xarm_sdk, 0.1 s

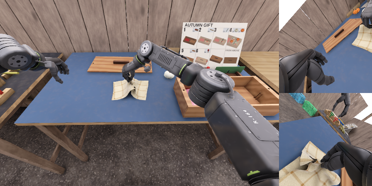R 623 61 78, 6 4 -100, 1 100 4, 0, tips 9 32 105, 17 40 105, 2 42 106, -11 38 102, -23 40 92. L 535 335 172, 8 -1 -100, -100 -1 -8, 44, tips 13 -11 105, 18 -67 105, 3 -68 105, -11 -68 102, -24 -70 92. Base. Head 0 46. Camera 135 2 483, 69 0 -72, 0 -100 0
right.set_servo_cartesian([623.0, 61.2, 77.6, 177.5, 3.1, 179.1])
right.set_gripper_position(0)
right.move_thumb(9.1, 31.8, 104.9)
right.move_index(16.6, 40.3, 104.8)
right.move_middle(2.4, 41.7, 106.0)
right.move_ring(-10.7, 38.4, 102.1)
right.move_little(-23.2, 39.7, 92.0)
left.set_servo_cartesian([534.8, 335.1, 171.6, -175.1, -0.4, -89.7])
left.set_gripper_position(467)
left.move_thumb(12.7, -10.9, 104.5)
left.move_index(17.5, -67.3, 105.4)
left.move_middle(3.0, -68.1, 105.2)
left.move_ring(-10.7, -68.0, 102.0)
left.move_little(-23.6, -69.9, 92.1)
base.move(0.0, 0.0, 0.0)
head.move(0.0, 45.8)

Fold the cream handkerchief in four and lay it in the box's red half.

right.set_servo_cartesian([620.5, 61.1, 94.7, 178.0, 2.6, 179.1])
right.move_thumb(14.4, 54.8, 95.4)
right.move_index(16.3, 29.0, 100.0)
right.move_middle(3.8, 34.3, 102.2)
right.move_ring(-10.7, 38.2, 102.0)
right.move_little(-23.2, 40.1, 92.0)
left.set_servo_cartesian([534.7, 335.0, 171.6, -175.1, -0.4, -89.7])
left.set_gripper_position(470)
left.move_thumb(12.8, -10.6, 104.5)
left.move_index(17.4, -67.2, 105.4)
left.move_middle(3.0, -67.8, 105.2)
left.move_ring(-10.7, -68.1, 102.0)
left.move_little(-23.5, -69.9, 92.1)
base.move(-0.1, 0.2, 0.0)
